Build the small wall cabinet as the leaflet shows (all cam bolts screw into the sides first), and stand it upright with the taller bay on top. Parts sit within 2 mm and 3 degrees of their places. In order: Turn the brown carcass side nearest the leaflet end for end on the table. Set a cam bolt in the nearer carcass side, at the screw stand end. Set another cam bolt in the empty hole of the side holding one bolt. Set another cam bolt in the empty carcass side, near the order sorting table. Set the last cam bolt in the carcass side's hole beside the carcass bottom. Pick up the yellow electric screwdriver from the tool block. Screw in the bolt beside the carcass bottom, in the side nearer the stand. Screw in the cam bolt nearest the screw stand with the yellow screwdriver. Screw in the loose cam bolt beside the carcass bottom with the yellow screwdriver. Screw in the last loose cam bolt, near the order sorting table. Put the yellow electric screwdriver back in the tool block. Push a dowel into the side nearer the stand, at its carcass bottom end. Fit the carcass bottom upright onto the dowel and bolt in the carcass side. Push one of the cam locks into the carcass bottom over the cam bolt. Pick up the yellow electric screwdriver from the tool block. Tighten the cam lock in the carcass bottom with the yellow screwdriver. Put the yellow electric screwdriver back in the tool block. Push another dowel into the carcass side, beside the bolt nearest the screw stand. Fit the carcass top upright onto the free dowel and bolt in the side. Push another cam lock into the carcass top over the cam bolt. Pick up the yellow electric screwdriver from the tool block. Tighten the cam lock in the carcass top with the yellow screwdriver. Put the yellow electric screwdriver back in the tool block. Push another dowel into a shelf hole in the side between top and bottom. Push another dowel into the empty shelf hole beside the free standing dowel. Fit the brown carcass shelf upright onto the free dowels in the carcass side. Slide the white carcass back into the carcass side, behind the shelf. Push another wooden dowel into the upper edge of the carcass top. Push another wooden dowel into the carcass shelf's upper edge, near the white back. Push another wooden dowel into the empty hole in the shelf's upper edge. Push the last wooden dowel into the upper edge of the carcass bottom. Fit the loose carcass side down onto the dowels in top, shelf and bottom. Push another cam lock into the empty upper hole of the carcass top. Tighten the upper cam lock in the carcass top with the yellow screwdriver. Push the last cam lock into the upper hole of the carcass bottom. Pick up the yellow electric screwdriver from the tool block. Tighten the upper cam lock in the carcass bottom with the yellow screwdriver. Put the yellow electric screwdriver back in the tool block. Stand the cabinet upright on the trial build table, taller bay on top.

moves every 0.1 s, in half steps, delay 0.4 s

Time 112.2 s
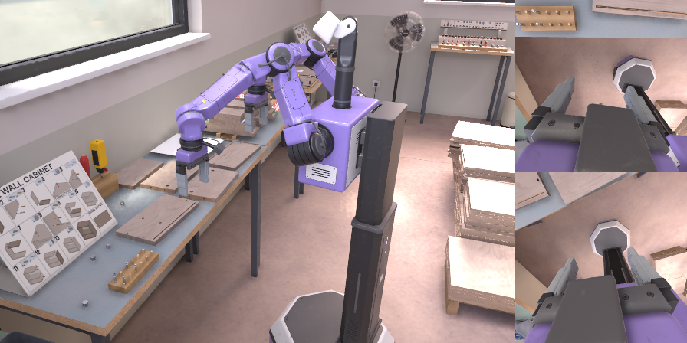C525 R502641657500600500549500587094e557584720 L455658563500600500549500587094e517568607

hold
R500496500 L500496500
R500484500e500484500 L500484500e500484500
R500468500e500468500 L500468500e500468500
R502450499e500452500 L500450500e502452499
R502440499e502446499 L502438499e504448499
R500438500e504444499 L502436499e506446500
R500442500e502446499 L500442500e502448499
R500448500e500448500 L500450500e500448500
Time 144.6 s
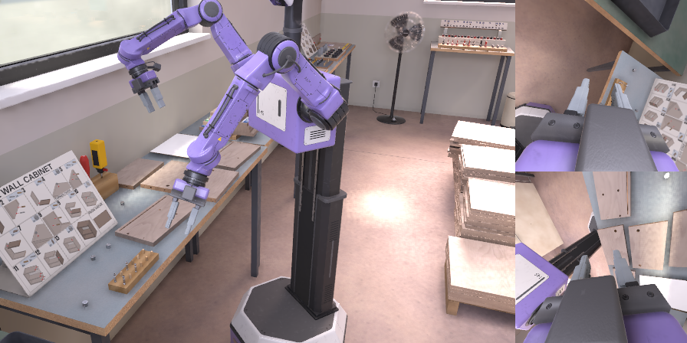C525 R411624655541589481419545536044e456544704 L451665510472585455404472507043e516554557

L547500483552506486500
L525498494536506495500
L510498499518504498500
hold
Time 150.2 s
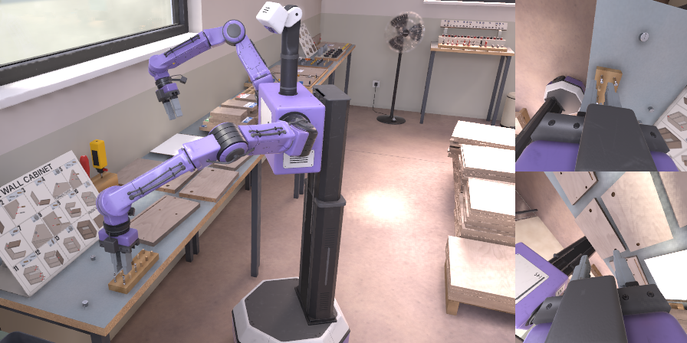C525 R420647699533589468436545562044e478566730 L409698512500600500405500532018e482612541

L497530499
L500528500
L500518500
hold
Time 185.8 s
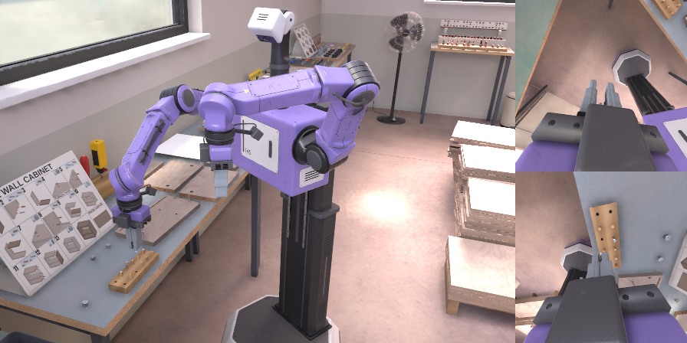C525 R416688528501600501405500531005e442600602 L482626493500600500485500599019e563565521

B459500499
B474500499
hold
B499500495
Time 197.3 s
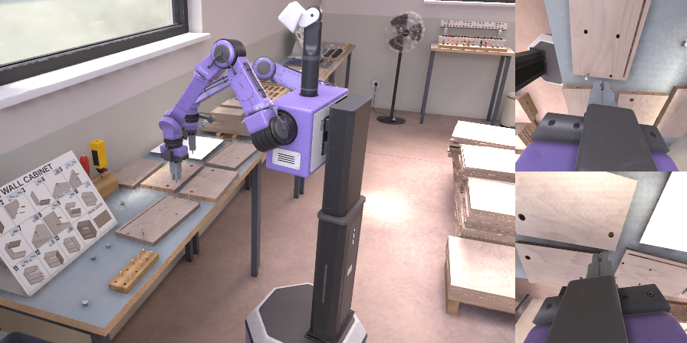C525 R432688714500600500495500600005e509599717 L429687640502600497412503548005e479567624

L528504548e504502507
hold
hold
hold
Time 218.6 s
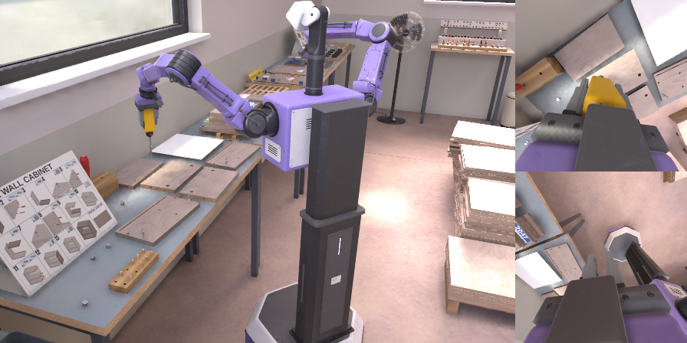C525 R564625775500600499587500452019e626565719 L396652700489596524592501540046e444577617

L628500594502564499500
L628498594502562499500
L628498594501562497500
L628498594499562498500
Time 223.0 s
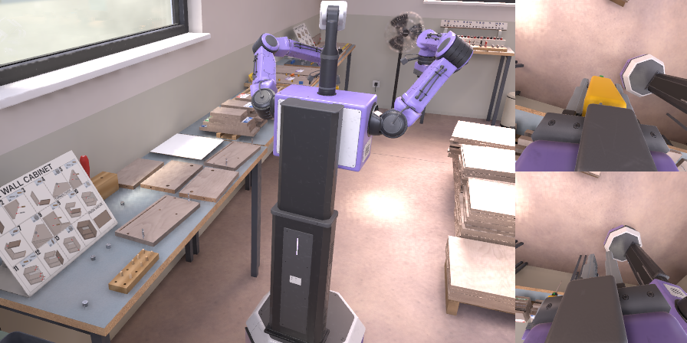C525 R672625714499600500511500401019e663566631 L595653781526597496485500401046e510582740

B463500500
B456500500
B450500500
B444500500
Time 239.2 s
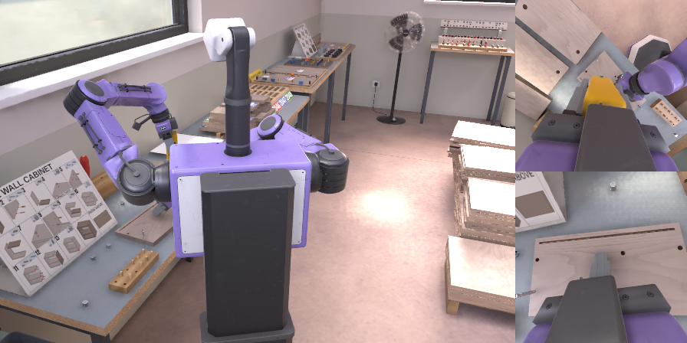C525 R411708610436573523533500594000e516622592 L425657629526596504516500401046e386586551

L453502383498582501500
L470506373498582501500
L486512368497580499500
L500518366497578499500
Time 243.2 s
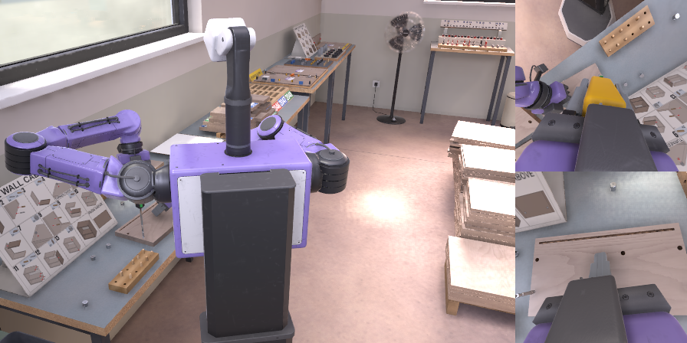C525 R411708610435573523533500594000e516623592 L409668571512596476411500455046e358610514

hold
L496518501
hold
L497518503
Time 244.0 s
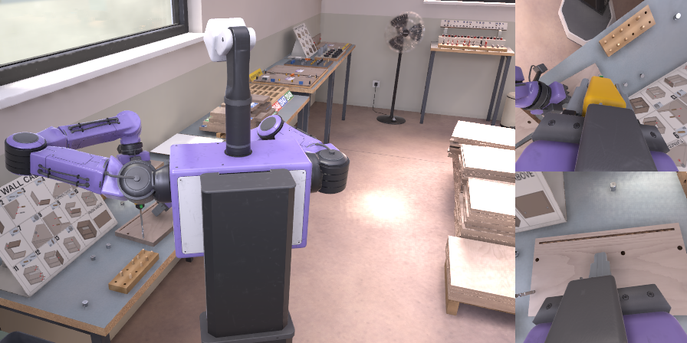C525 R411708610435573523533500594000e516623592 L409669571512596476411500455046e358610514

L496518501
hold
L497518503
hold
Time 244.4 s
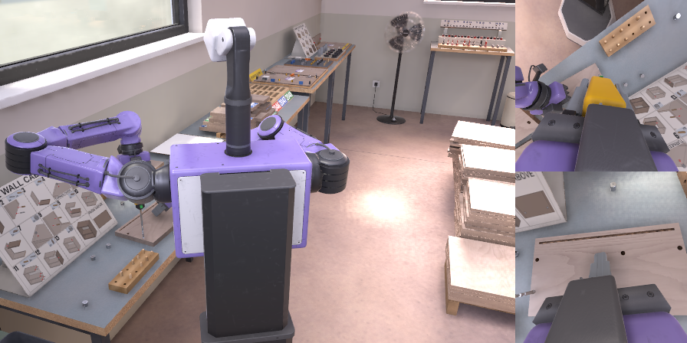C525 R411708610435573523533500594000e516623592 L409669571512596476411500455046e358610515

L496518501
L496518501
L496520501
hold
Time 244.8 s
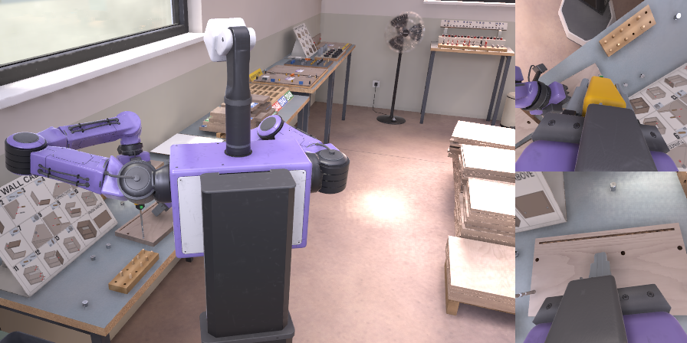C525 R411708610436573523533500594000e516623592 L409669571512596476411500455046e358610514

hold
L496518501
hold
hold
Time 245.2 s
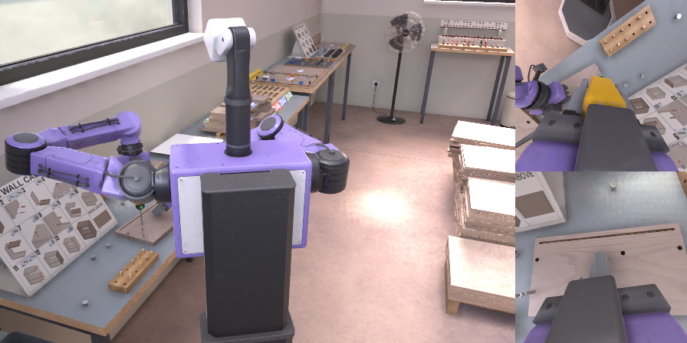C525 R411708610435573523533500594000e516623592 L409669571512596476411500454046e358610514

hold
L496520501
hold
hold
L496518501
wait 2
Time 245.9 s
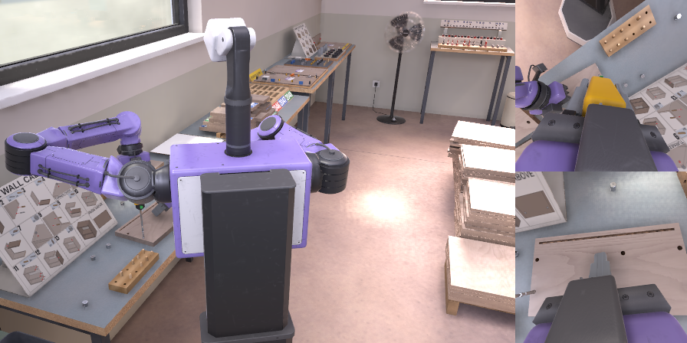C525 R411708610435573523533500594000e516623592 L409669571512596476411500454046e358610514

hold
R500502500 L497502503
R500484500 L497486503
R499466498499500498500 L497468503
R501448497501500502500 L498452501
R505436496 L501440497
R503432497 L503436497
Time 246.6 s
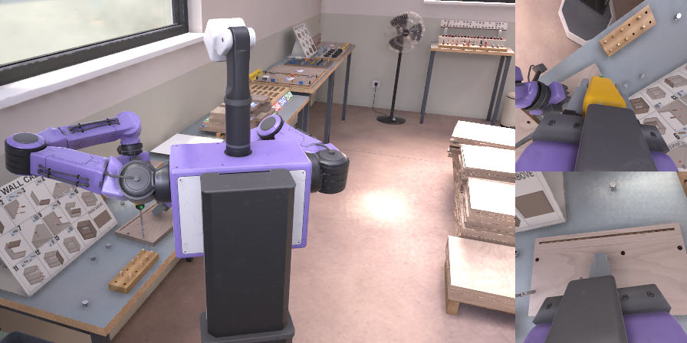C525 R411708610436573523533500594000e516622592 L409669572512596476411500455046e358610514

R500438500 L501436502
R498448501 L499442503
R500466500 L498460501
hold
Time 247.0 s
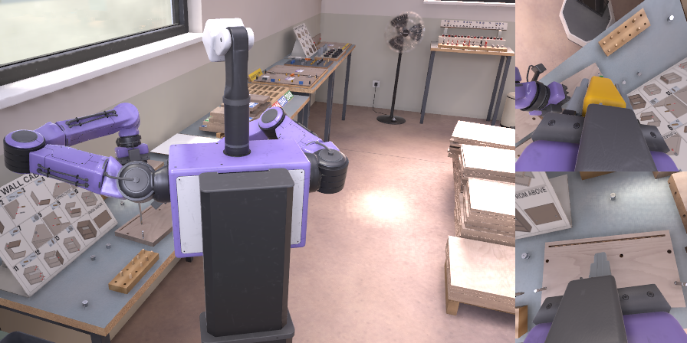C525 R411699610436573523533500594000e517616592 L409661572512596476410500456046e358608514

hold
hold
hold
hold
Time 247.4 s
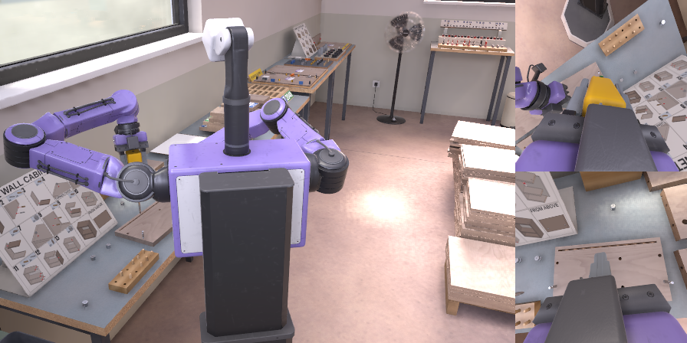C525 R411690610436573523533500594000e519609591 L409652572512596476410500456046e359604513

hold
L505500496
hold
hold
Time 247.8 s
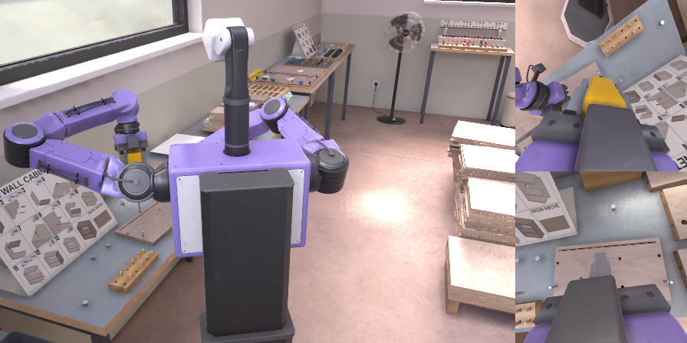C525 R411690610436573523533500594000e519608591 L409652572512596476410500456046e359604513

L502498499
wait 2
B500500498
B500500491
B500500477
R503500501 L503498501 B500500462
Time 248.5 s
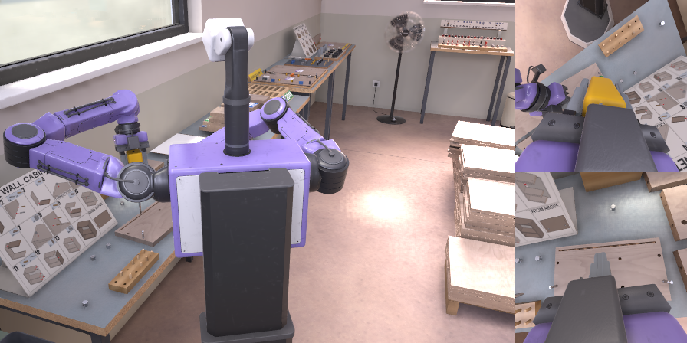C525 R411690610436573523533500594000e519608591 L409652571512596476410500456046e359604513

R505500503 L505498503 B500500448
B500500438
R505500503 B500500429
L503498501 B500500424
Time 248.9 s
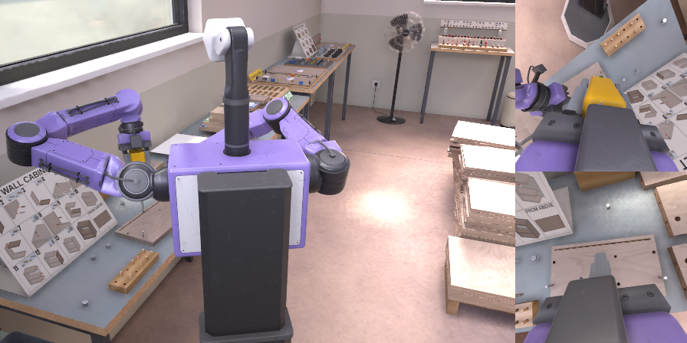C525 R415690613437573525537500593000e521608590 L412652574511596476409500460046e360604516

B500500422
B500500424
B500500428
B500500435
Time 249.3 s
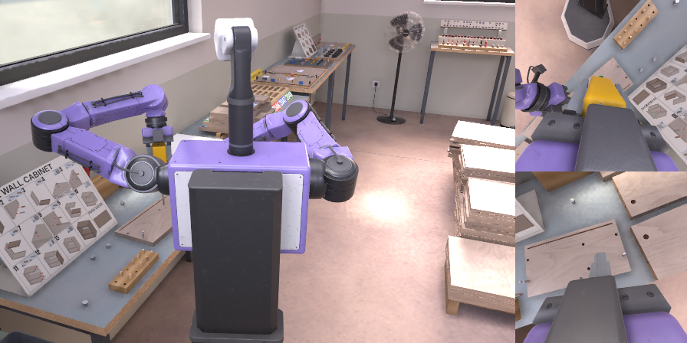C525 R437690626442573536553500585000e536608584 L427652588506596474403500477046e364604539

B500500444
B500500457
R497498499 L497498497 B500500470
Re503506501 B500500485
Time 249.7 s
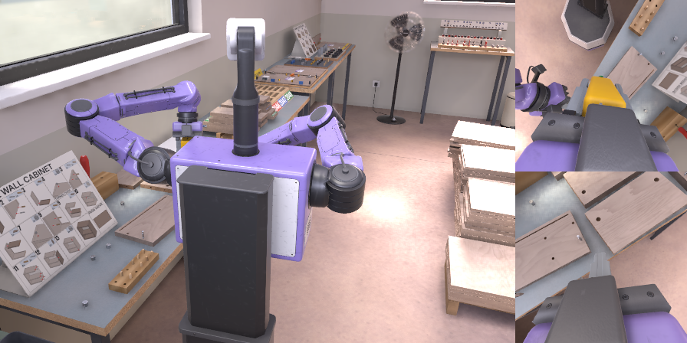C525 R469690635453573549572500570000e557608569 L450652601500596473400500501046e379604571

R495500497 L495498497 B502500496
B508500501
B517500501
R501502504 B526500500
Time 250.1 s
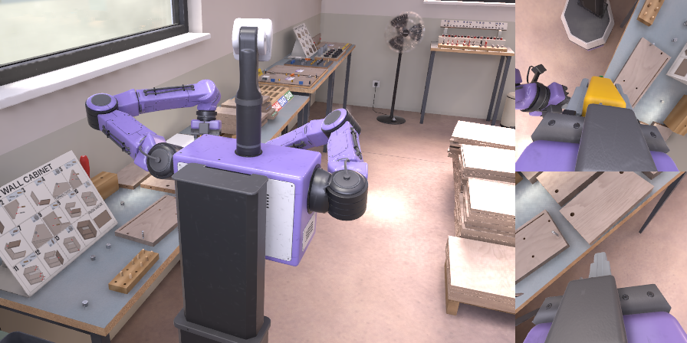C525 R481690636457573553578500563000e563608564 L460652605497596473400500510046e386604581

B533500499
B540500499
B547500499
B553500499
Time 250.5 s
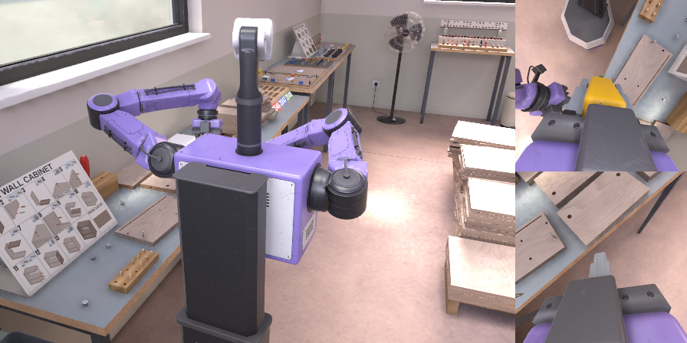C525 R482690640458573553578500563000e565609566 L461652608498596474401500510046e387604584

B559500498
B564500498
B568500498
B571500498
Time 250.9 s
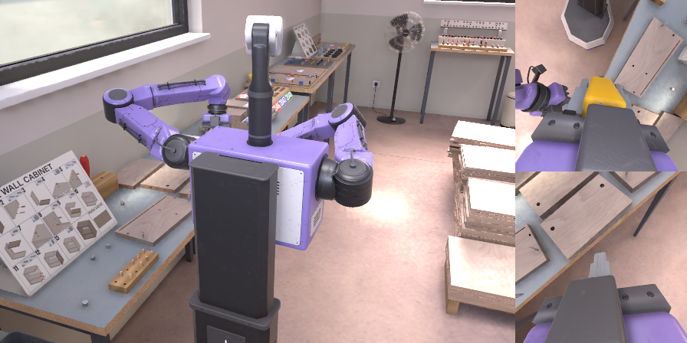C525 R491690659458573553578500562000e573609586 L469652627497596473401500510046e396604604

B573500498
B575500498
B575500498
B575500498
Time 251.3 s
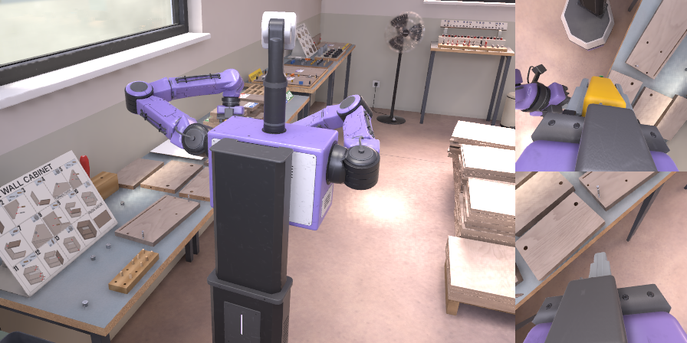C525 R501690681458573553578500562000e581609604 L479652649497596473401500511046e404604623

B574500498
B572500498
B568500498
B564500499
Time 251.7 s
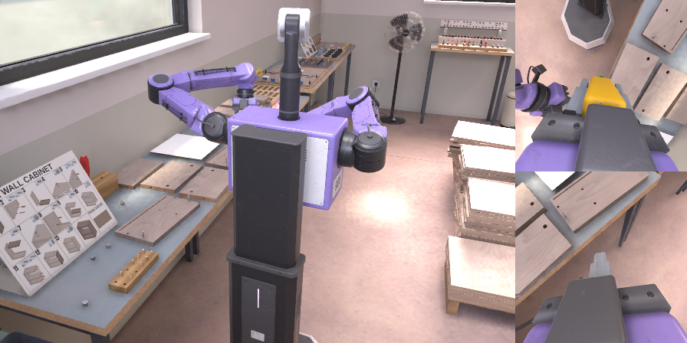C525 R513690710458573554579500562000e593609632 L491652678497596473401500511046e416604652

B560500499
B555500499
B548500498
B541500499
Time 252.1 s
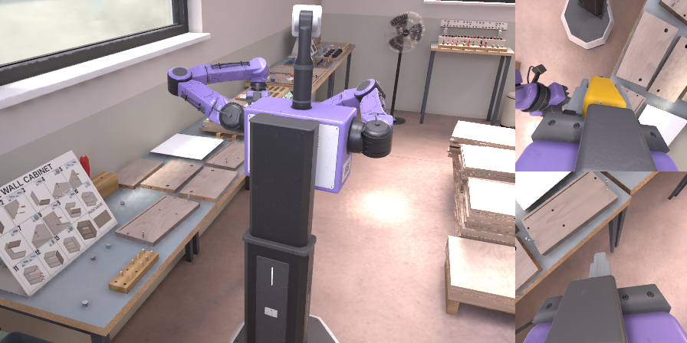C525 R526690737458573554579500561000e605609659 L504652705497596473401500512046e428604680

B534500499
B527500499
B519500499
B511500500
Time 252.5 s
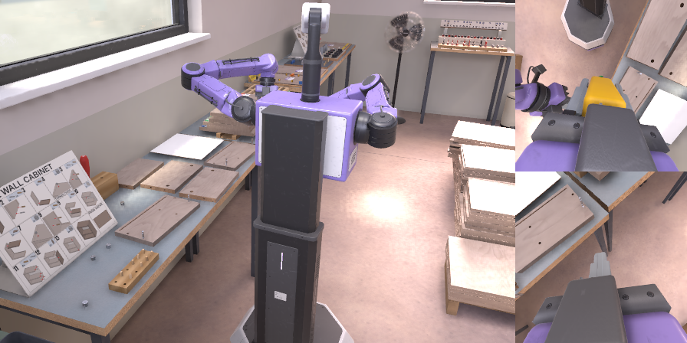C525 R536691759458573554579500561000e616609684 L514653728497596473401500512046e440604705

B504500503
B500500512
B499500527
B499500542
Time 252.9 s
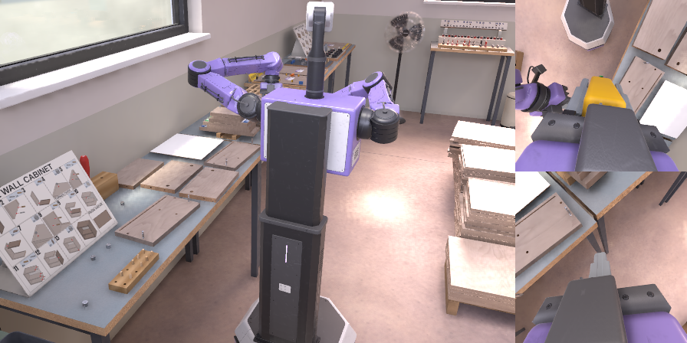C525 R539691767459573554579500561000e620609691 L517652735497596473401500512046e443604713

R496500499 L496498501 B500500555
B500500564
L497498499 B500500572
B500500576
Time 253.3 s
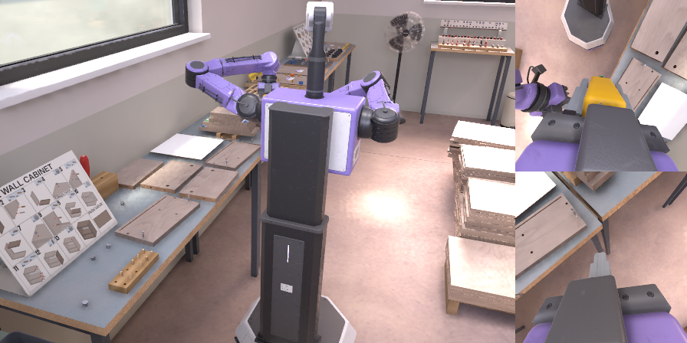C525 R533690766456573552576500564000e618609694 L513652733498596473400500508046e441604710

R499498498 B500500578
B500500577
B500500573
B500500566
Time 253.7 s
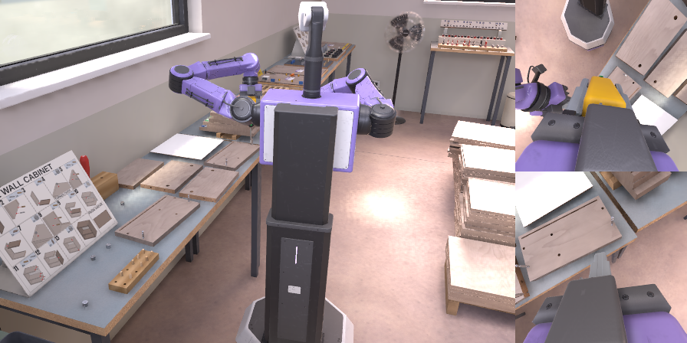C525 R507690761447573543563500578000e606609705 L493652725503596473401500489046e428604690

B500500555
B500500543
R504498501 B500500529
B500500515
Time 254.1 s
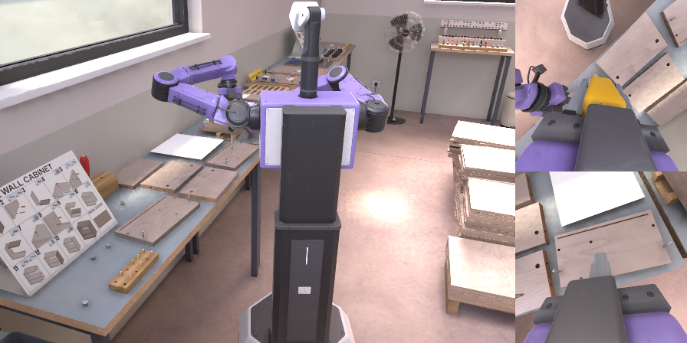C525 R477690747439573529543500590000e583609718 L472652709510596475406500465046e416605656

R505500503 L505498503
hold
R503500501
hold
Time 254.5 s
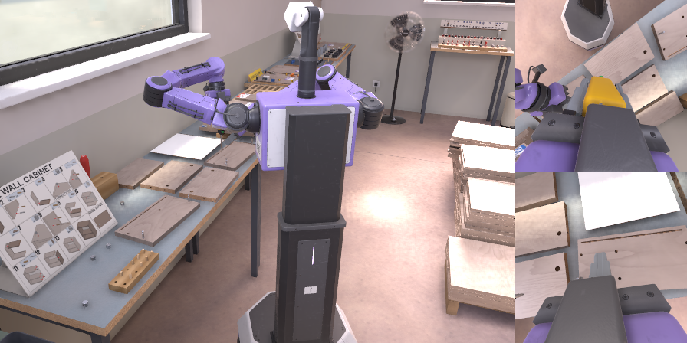C525 R467690740436573523534500594000e576609720 L465652702512596476410500457046e415605645

hold
R503516524 L505510523
R509532549 L512524551
R513550575499498498500 L518538576
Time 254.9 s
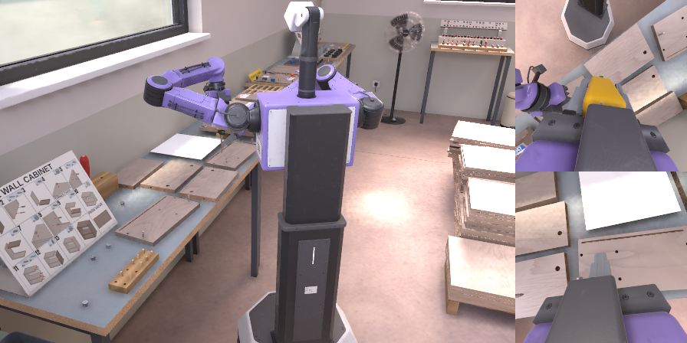C525 R467690741436573523534500594000e575609721 L466652702512596476410500457046e415604644

R514556586e512580517 L521542588
R513552580499498498500 L518538578
R512544563 L513530561
R508536537 L507516536
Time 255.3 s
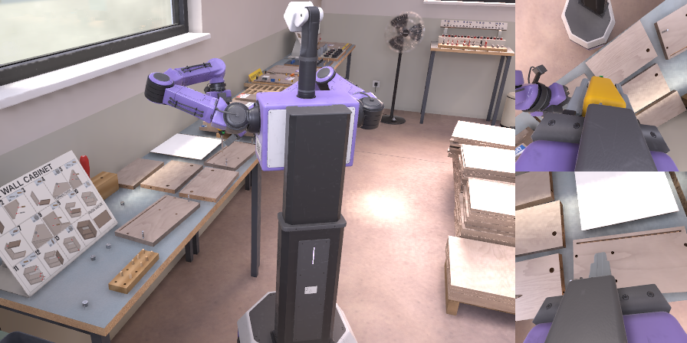C525 R468693745436573523534500594000e575611721 L466655707512596475410500457046e416602648

R503534516
R501532504 L501498504502498499500
R500530500
R500526500
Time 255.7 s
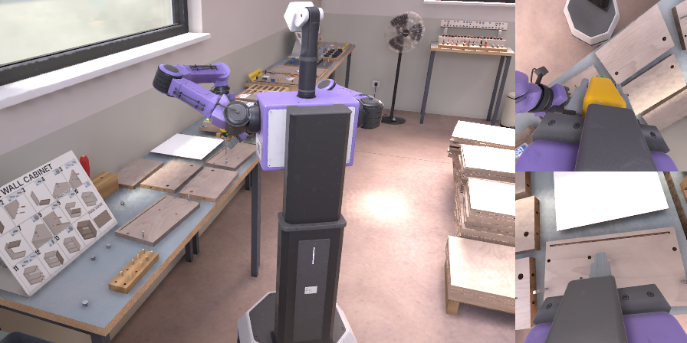C525 R470702759437574522533500594000e577625724 L469662720512596475410500457046e421598660

R500522500500500500500
R500522500
hold
hold
